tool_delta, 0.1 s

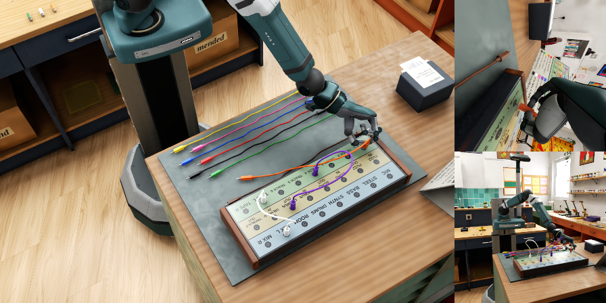R 302 1059 753, 22 61 -76, 96 0 28, 1, tips 17 35 107, 20 57 109, 6 45 63. Base. Camera 1147, -6 81 58, 100 7 0

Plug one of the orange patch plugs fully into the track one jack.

R509500498502507501499t502510495i501489493m500500500 B500500500
